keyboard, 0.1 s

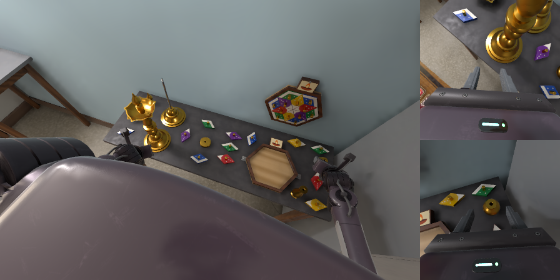R 508 738 290, 40 69 60, 83 0 -55, 70. L -290 698 326, -14 87 48, 96 0 28, 44. Base. Camera 817, 0 87 48, 100 0 0

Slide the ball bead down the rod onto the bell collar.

R> d1
